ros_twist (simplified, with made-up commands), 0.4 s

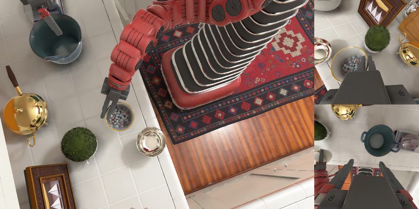R 683 33 315, 0 0 -100, 0 -100 0, 80. L 647 314 134, 54 41 -73, 80 -52 30, 8. Camera 547 523 963, -9 -22 -97, -94 34 1

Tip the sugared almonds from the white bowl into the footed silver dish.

right_twist: {linear: {x: 0.000, y: 0.001, z: 0.000}, angular: {x: 0.00, y: 0.00, z: 0.00}}
right_gripper: {position: 0.080}
left_twist: {linear: {x: 0.002, y: 0.022, z: 0.004}, angular: {x: -0.06, y: -0.04, z: 0.07}}
left_gripper: {position: 0.000}
